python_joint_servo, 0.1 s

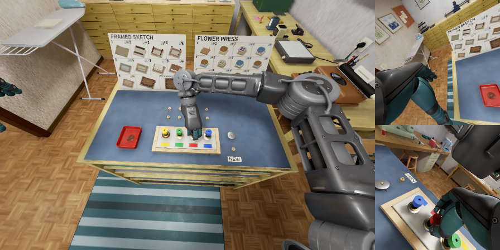R joints 97 37 -102 87 -52 101 61, 461 -168 943, 0 1 -100, -98 18 1, 33, tips 15 23 124, 23 71 125, 6 71 125, -10 40 66. L joints 99 53 -61 98 75 -98 40, 560 272 1213, 0 0 -100, -100 0 0, 96, tips 15 12 123, 21 -106 124, 4 -106 125, -13 -107 122. Torso joints 520. Base. Head -24 58. Camera 223 -28 1430, 49 -22 -85, -41 -91 0
right.servo_j([1.688, 0.646, -1.776, 1.524, -0.900, 1.762, 1.062])
right.gripper.move(0.033)
right.move_thumb(0.015, 0.023, 0.124)
right.move_index(0.023, 0.071, 0.125)
right.move_middle(0.006, 0.071, 0.125)
right.move_ring(-0.010, 0.040, 0.066)
left.servo_j([1.733, 0.921, -1.072, 1.716, 1.301, -1.711, 0.705])
left.gripper.move(0.096)
left.move_thumb(0.015, 0.012, 0.123)
left.move_index(0.021, -0.106, 0.124)
left.move_middle(0.004, -0.106, 0.125)
left.move_ring(-0.013, -0.107, 0.122)
torso.move(0.520)
base.move(0.000, 0.000, 0.000)
head.move(-0.421, 1.010)

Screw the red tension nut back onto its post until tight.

right.servo_j([1.769, 0.523, -1.885, 1.523, -0.996, 1.890, 0.665])
right.move_index(0.023, 0.072, 0.125)
right.move_middle(0.006, 0.072, 0.125)
right.move_ring(-0.010, 0.041, 0.065)
left.servo_j([1.732, 0.922, -1.071, 1.718, 1.302, -1.709, 0.706])
